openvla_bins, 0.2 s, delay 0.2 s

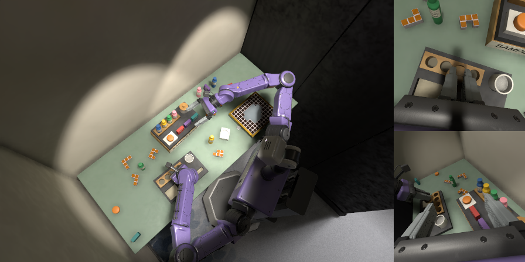R -19 -77 1306, -81 55 22, -43 -80 42, 94. L -125 219 1337, -41 3 91, 66 -68 31, 15. Base. Camera 1444, 5 -37 -93

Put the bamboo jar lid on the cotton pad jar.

128 128 128 128 128 128 255 147 110 140 127 136 144 30 128 128 128
